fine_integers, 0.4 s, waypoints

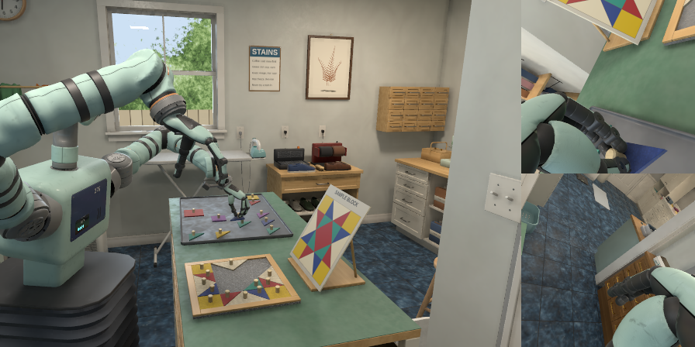R 499 -309 1287, 0 0 -100, 94 -34 0, 81, tips 13 -10 103, 18 89 104, 3 90 105. L 479 356 978, 4 4 -100, -98 18 -3, 6, tips 13 -29 104, 20 -45 105, 6 -50 105. Base. Camera 658 -953 1447, -7 97 -23, 100 8 1
49894,-30859,128650,-25747,-17995,-64,8060,1263,-1036,10330,1782,8899,10428,339,8963,10528,47852,35586,97784,-19838,23709,68,571,1308,-2941,10406,1988,-4529,10515,557,-5016,10524,0,0,0

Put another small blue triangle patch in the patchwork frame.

49896,-30856,128659,-25747,-17997,-66,8060,1258,-1031,10331,1785,8896,10429,337,8961,10529,48425,26501,97793,-12646,28190,-327,454,1308,-2991,10362,1975,-4519,10467,578,-4926,10506,6,2,-1
